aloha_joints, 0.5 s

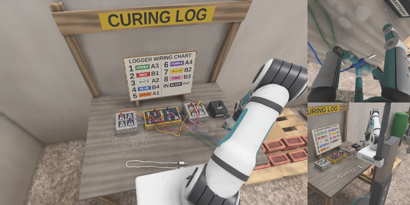R joints 48 47 105 -15 22 77, 401 -416 123, 1 -15 -99, -38 -92 13, 12, tips 0 -14 131, 91 -29 145, 8 11 131, -8 11 132, -90 -30 145. Torso joints 884. Base. Camera 18 170 976, 63 -11 -76, -18 -98 0
[0.841, 0.821, 1.838, -0.255, 0.379, 1.351, 0.07, 0.000, -0.014, 0.131, 0.091, -0.029, 0.145, 0.008, 0.011, 0.131, -0.008, 0.011, 0.132, -0.090, -0.030, 0.145, 0.884, 0.000, 0.000, 0.000]

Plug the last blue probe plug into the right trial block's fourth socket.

[0.738, 0.836, 1.829, -0.643, 0.328, 1.113, 0.00, 0.000, -0.009, 0.127, 0.090, -0.029, 0.145, 0.006, 0.008, 0.128, -0.006, 0.007, 0.128, -0.089, -0.029, 0.145, 0.884, 0.000, 0.000, 0.000]
